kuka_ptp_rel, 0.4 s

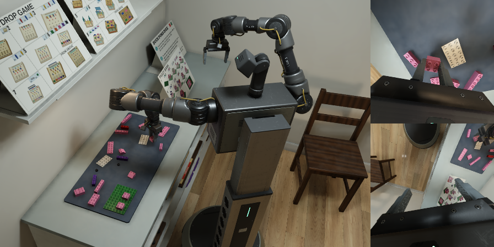R joints 155 -14 -133 84 -24 67 -155, 453 60 1298, 0 0 -100, 0 100 0, 110. L joints 87 67 -117 123 -65 -17 81, 356 417 863, 0 0 -100, 88 47 0, 31. Torso joints 788. Base. Camera -1102 649 2266, 73 -21 -66, -22 -97 6

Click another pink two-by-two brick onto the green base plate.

R: PTP_REL {A1 0.05, A2 0.11, A3 0.02, A4 0.16, A5 0.00, A6 -0.08, A7 0.00}
L: PTP_REL {A1 -2.02, A2 14.53, A3 -0.35, A4 5.36, A5 1.31, A6 -3.15, A7 -4.94}
L: GRIP(0.0)
